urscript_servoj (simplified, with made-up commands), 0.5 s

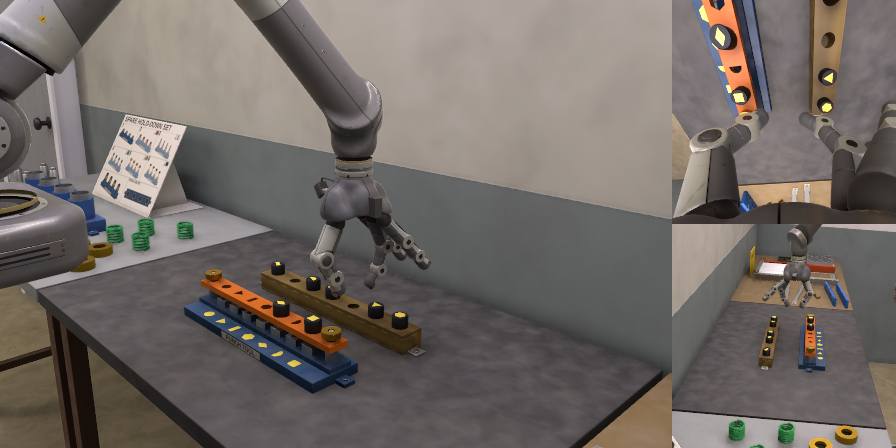R joints 11 36 -18 108 5 44 -39, 532 -230 992, 0 -1 -100, 98 -19 0, 41, tips 0 -33 176, 30 124 158, 0 31 178, -30 125 157. Torso joints 878. Camera -182 -915 1382, 67 69 -29, 71 -70 0
servoj([0.1999, 0.6326, -0.3062, 1.8850, 0.0799, 0.7650, -0.6817])
rq_move(186)
set_thumb([0.000, -0.033, 0.176])
set_index([0.030, 0.124, 0.158])
set_middle([0.000, 0.031, 0.178])
set_ring([-0.030, 0.125, 0.157])
set_torso([0.878])

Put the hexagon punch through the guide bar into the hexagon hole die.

servoj([0.2787, 0.8641, -0.2215, 1.5597, 0.0188, 0.8630, -0.8515])
rq_move(185)
set_index([0.030, 0.125, 0.157])
set_ring([-0.030, 0.125, 0.158])
